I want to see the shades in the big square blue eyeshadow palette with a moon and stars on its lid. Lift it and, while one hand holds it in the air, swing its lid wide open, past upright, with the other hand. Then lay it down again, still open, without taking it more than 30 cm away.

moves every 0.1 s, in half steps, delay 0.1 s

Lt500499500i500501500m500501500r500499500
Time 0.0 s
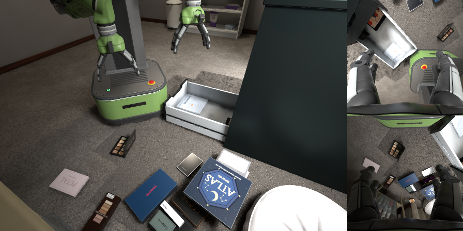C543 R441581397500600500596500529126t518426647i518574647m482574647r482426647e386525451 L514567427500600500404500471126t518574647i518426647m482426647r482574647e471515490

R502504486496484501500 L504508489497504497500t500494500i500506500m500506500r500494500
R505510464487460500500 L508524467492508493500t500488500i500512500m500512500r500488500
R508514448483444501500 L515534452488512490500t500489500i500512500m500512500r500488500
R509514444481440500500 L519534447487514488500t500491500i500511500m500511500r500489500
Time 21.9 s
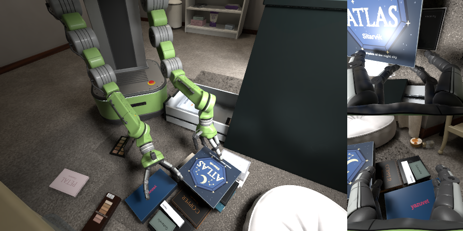C543 R485665321544551426414500449126t518426647i518574647m482574647r482433649e413596418 L535667367511596475431526568122t519549646i518411639m482480646r482519647e492601450

Rr500474487 Lm500501500r500501499
Rr500474486 Lm500501501r500502499
L492496493r500503498
Rr500474485 L492496493498500499500m500502501
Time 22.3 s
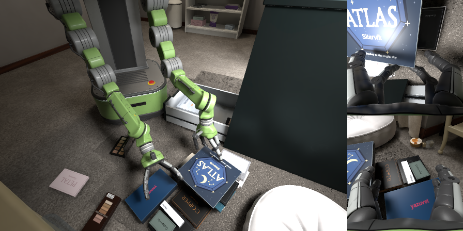C543 R485665321543551426414500449126t518426647i518574647m482574647r482430649e413596418 L535667367511596475432526569122t519549646i518411639m482480647r482519646e492601451

Rr500473485 L490496493493500496500m500502500r500504500
Rr500473484 L489494495487500490500r500504502
R508494507r500472484 L487494496481500486500
Rr500472484 L486494498478502483500
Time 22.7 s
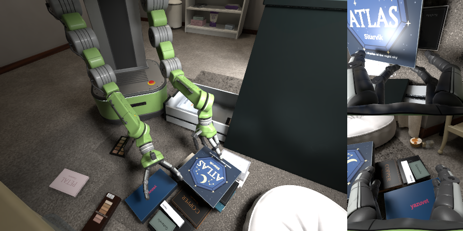C543 R485665321543551426414499449126t518426647i518574647m482574647r482429648e413596418 L535667367516594470433533567122t519549646i518411639m482481647r482520646e489604455

Rr500472484 L484494497477502480500
Rr500472483 L487494496479504481500
L488494498485514487500
Rr500472483 L490494499491524495500m500501499r500498500
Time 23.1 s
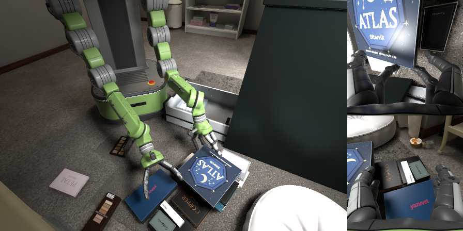C543 R485665321543551426414499449126t518426647i518574647m482574647r482428647e413596418 L535666368528586458440550563122t519549646i518411639m482480648r482521647e484608464

R508494507 L490490497499522497500m500502498r500496500
R506492506r500471483 L490486493503514497500m500504497r500496500
R507490504 L488480490503506490500m500506496r500499500
R507490504 L486480491501502490500m500507497r500501500
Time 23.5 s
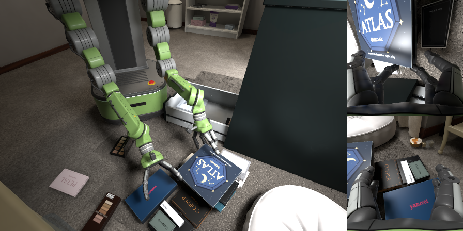C543 R484665321544552426414499449126t518426647i518574647m482574647r482426647e413596418 L535665368525586455448551568122t519549646i518411639m482479646r482518647e484609465

Lm500506499
Lm500504501
Rr500476484 Lm500503503
R500498500500500500500r500476485 L500498500500500500500m500501503
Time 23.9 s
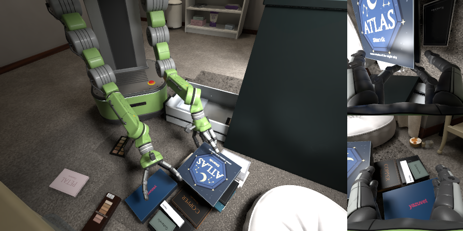C543 R484665320543552426414499449126t518426647i518574647m482574647r482424646e413596418 L535663368530585456450553569122t519549646i518411639m482483645r482519647e483609465

Rr500476485 Lm500497503
R501496503r500480487 Lm500494502
Rr500484490 Lm500492500
Rr500485491 Lm500491498
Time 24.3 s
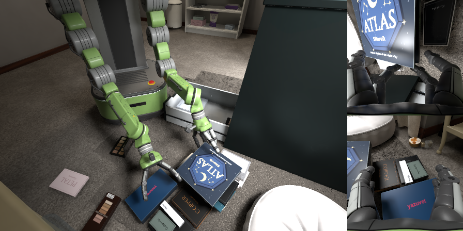C543 R483666320543552426414498449126t518426647i518574647m482574647r482418643e413596418 L535663369530585457449553568122t519549646i518411639m482481648r482519647e483609465

Rr500487492 Lm500492498
R511492505501500496500r500489493 L490496493498504499500m500494497
R520488508502500492500r500490494 L483496488498508499500m500499498
R520486508r500489494 L481490486498506493500m500505500
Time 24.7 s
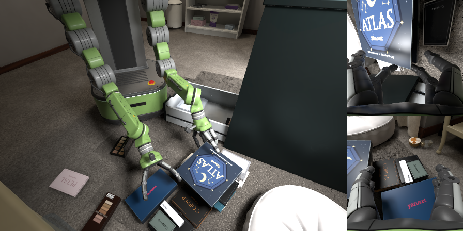C543 R484666320543552426414498449126t518426647i518574647m482574647r482422645e413596418 L535663368530585456450553568122t519549646i518411639m482474645r482519647e483609465

R515486505r500486492 L481482486498500485500m500509502
L483476486500496481500m500508502
R510488503r500477488 L483476486500496481500m500508502
R510490503r500475488 L485480487499498483500m500510501
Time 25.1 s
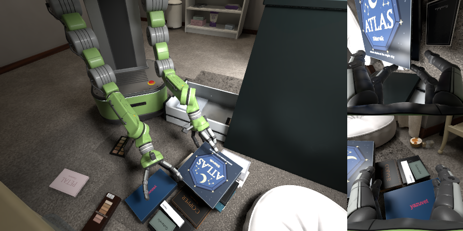C543 R485665321544552426414500449126t518426647i518574647m482574647r482433649e413596418 L534659367540581457454558567122t519549646i518411639m482478647r482519647e481609466

Rr500473487 L487486490498500487500m500511499
Rr500472486 L488490492499502491500m500511497
Rr500473485 Lm500507496
Rr500473485 Lm500499497
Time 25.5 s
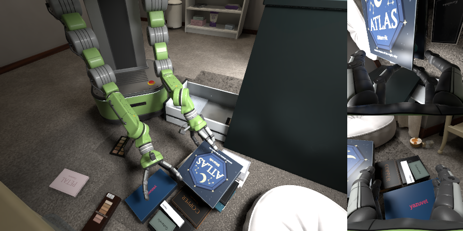C543 R484665320544552426414500449126t518426647i518574647m482574647r482430649e413596418 L533656366548577458458562566122t519549646i518411639m482485648r482519647e480609466

Rr500473484 Lm500492498
Rr500471483 Lt500495500m500492498
Lt500475500m500491499
Rr500471483 Lt500477502m500498500
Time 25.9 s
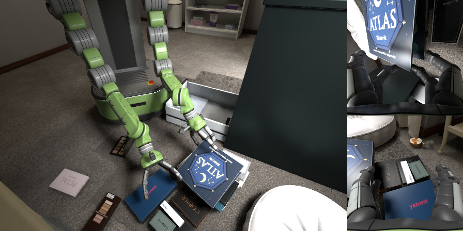C543 R484665320544552426414499449126t518426647i518574647m482574647r482429648e413596418 L533656366548577458458563565119t519546646i518411639m482475646r482519647e480609466

Rr500472483 Lt500479501m500507501
Lt500482499m500509502
hold
hold
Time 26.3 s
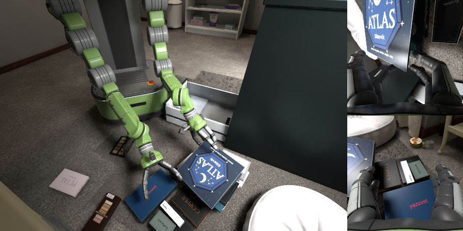C543 R484665321544552426414499449126t518426647i518574647m482574647r482427647e413596418 L534656366548577458457563565089t519516647i518411639m482473648r482519647e480609466

Rr500472483
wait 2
R505488497 L490502497
R497488489 L494502500
R493488483 L497502501
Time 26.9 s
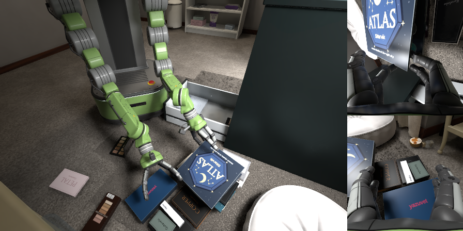C543 R484665320544552426414499448126t518426647i518574647m482574647r482425646e413596418 L534656366548577458457563565085t519512646i518411639m482474649r482519647e480609466

R486490485r500479486 L499498502m500505500
R482484498503502499500r500484490 L497490503497502501500m500505501
R478480516504502501500r500491494 L492480504492502504500m500505501
R476480530505502504500r500497498 L493476502490500505500t499498500m500506500
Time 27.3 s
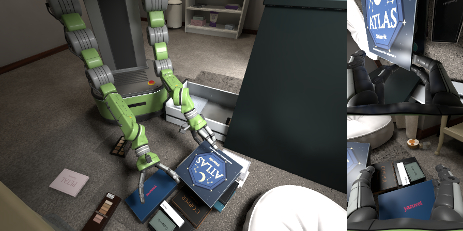C543 R480663318543552426414500449126t518426647i518574647m482574647r482408637e409598420 L533655367547577456458563565086t519513647i518411639m482479649r482519647e479610468

R475482534506502506500r500501501 L494472498487500507500t499496500m500506500
R473486533507502511500r500513508 L495474496486500506500t499496500m500505500
R473488532509504511500r500518510 L495474496486500506500t500496500
R474490530508504513500r500516508 L495476496486498506500t501498499
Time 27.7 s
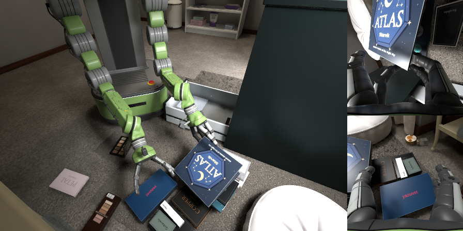C543 R475660325539558428413497451126t518426647i518574647m482574647r482413640e403603428 L532650366543574449455567559083t518510647i518411639m482485649r482519647e479610471

R475490528507504513500 L497476497486498506500t502500499
R477492528507504513500r500504502 L497480497488498505500t502503498
R480492525507504511500 L496484499491500503500t501505499
R487494515506504508500 L496490499t500505499
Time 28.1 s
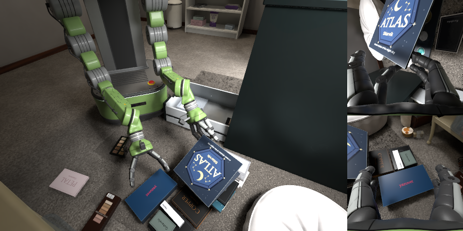C543 R470659330532564430412493453126t518426647i518574647m482574647r482425646e401605432 L531646365541571444451570553083t519510646i518411639m482486649r482519647e478610472

Lt498504501
Lt497500502
Lt497496502
Lt498492502
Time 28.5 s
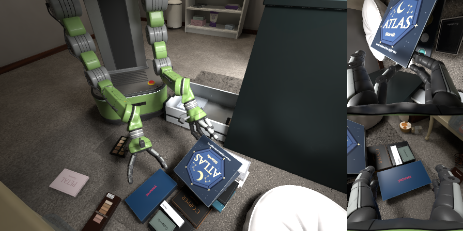C543 R468659332529567432412491454126t518426647i518574647m482574647r482426647e400605433 L531645365541571442451570551089t518515647i518411639m482486649r482519647e478610473

Lt500490500
Lt502491498
R500492500 L500500500t504495496
R499484502e499488502 Lt504502495e500486500
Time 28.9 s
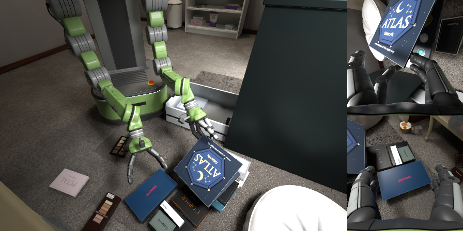C543 R468659332529567432412491454126t518426647i518574647m482574647r482426647e401605433 L531645365541571442451570552079t517506648i518411639m482486649r482519647e478610473

R499474502e500476500 Lt503509496e500476500
R500468500e500466500 Lt501514498e499468502
R500468500e501466498 L497500501t499514502e499470502
R500470500e500470500 Lt496510505e500472500
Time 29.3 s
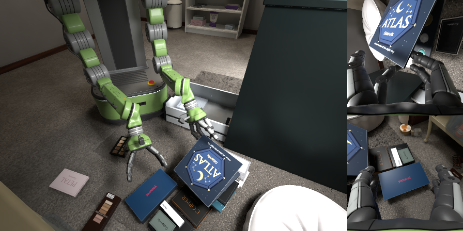C543 R468653332529567432412491454126t518426647i518574647m482574647r482426647e400599433 L531646365541571442451570551089t521516643i518411639m482486649r482519647e478605473

R500476500e500478500 Lt493495504e500480500
Re500486500 L500498500t492487502
Lt494486502
Lt500484499
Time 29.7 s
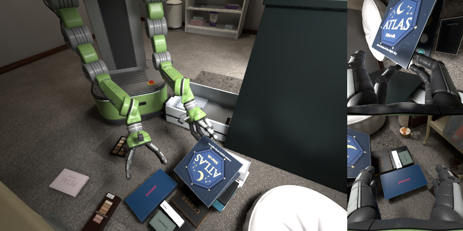C543 R468650332529567432412491454126t518426647i518574647m482574647r482426647e401596433 L531646365541571442451570552086t513513648i518411639m482486649r482519647e478602473

Lt507486497
Lt510492494
Lt509505494
Lt506508494
